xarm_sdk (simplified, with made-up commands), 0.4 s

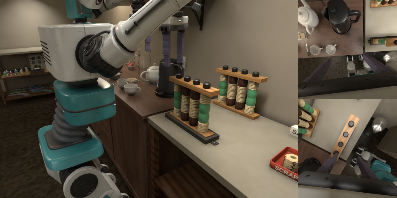R 365 -170 290, 1 0 -100, -96 -27 -1, 80. L 400 141 314, 0 0 -100, 0 -100 0, 128. Base. Camera -153 -771 443, 51 78 -37, 83 -56 -2
right.set_servo_cartesian([364.5, -170.4, 289.5, -179.4, -0.2, -74.4])
right.set_gripper_position(529)
left.set_servo_cartesian([399.8, 140.6, 313.8, 179.9, 0.0, 0.1])
left.set_gripper_position(850)
base.move(0.0, 0.0, 0.0)

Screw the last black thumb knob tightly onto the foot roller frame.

right.set_servo_cartesian([320.3, -191.7, 300.2, -179.8, -0.3, -74.4])
left.set_servo_cartesian([399.6, 140.6, 313.8, 180.0, 0.0, 0.1])
base.move(-0.2, 0.0, 0.0)
